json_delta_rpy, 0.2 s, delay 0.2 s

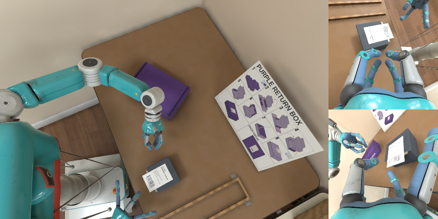R 409 -72 136, 68 70 -23, -25 -8 -97, 31, tips 0 -22 124, 96 0 108, 0 23 123, -95 0 110. L 499 108 173, -14 -70 -70, -62 -49 62, 18, tips 0 16 123, 15 0 123, 0 -15 123, -15 0 123. Base. Camera 529 -35 1018, 5 32 -94, 99 -16 -1

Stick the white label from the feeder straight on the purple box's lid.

{"right": {"position": {"x": 9.2, "y": 8.8, "z": -19.2}, "rotation": {"roll": 0.0, "pitch": -0.1, "yaw": -0.4}, "grip": 0.16, "thumb": {"thumb_x": 0.0, "thumb_y": 1.1, "thumb_z": -0.2}, "middle": {"middle_x": 0.0, "middle_y": -1.1, "middle_z": -0.1}}}
